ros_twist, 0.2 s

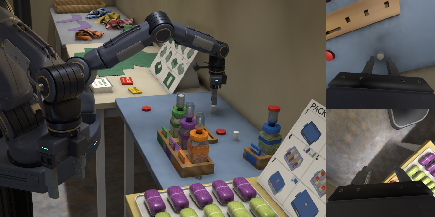R 353 -502 237, 0 0 -100, 24 97 0, 76. L 531 520 64, 0 0 -100, -17 98 0, 35. Base. Camera 727 -1217 742, -22 90 -39, 97 25 3

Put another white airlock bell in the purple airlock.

right_twist: {linear: {x: 0.000, y: 0.000, z: 0.000}, angular: {x: 0.00, y: 0.00, z: 0.00}}
right_gripper: {position: 0.076}
left_twist: {linear: {x: -0.006, y: -0.003, z: -0.053}, angular: {x: 0.00, y: 0.00, z: 0.00}}
left_gripper: {position: 0.035}
cmd_vel: {linear: {x: 0.000, y: 0.000}, angular: {z: 0.00}}
